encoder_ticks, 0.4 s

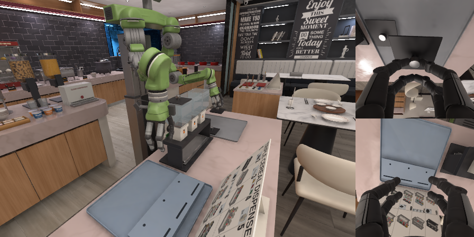R joints 40 45 30 25 136 125 -8, 542 -582 271, 0 0 -100, -24 97 0, 58, tips 19 -37 146, 18 37 147, -18 37 146, -18 -37 147. L joints -6 -31 57 79 28 -99 -54, 504 165 164, 39 0 -92, 0 100 0, 16, tips 18 16 145, 18 -16 145, -18 -5 142, -18 4 141. Torso joints 802. Base. Camera 851 -953 559, -50 77 -39, 85 53 -3
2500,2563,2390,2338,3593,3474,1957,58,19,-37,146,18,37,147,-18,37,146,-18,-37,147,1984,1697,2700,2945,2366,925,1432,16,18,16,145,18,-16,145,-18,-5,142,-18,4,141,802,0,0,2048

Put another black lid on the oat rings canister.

2500,2562,2391,2338,3593,3474,1957,58,19,-37,146,18,38,146,-18,37,146,-18,-37,147,1982,1674,2868,2957,2478,698,1541,1,19,-14,129,18,26,118,-18,24,122,-18,-24,122,802,0,0,2048
